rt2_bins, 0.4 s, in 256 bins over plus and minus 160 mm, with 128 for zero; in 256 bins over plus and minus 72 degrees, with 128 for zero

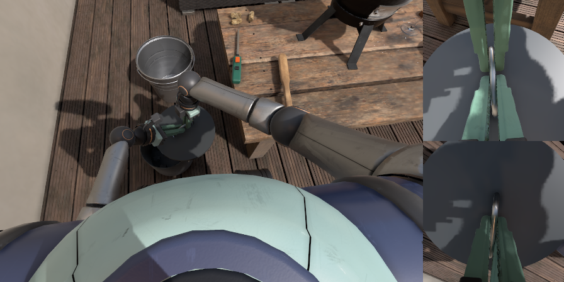R 434 39 338, -2 15 -99, -88 -47 -6, 7. L 420 66 331, 35 -65 -67, -88 -47 0, 7. Camera 96 -8 1005, 36 -5 -93, -14 -99 0

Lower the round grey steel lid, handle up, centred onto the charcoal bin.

0 128 128 127 128 128 129 158 128 128 128 128 128 128 255
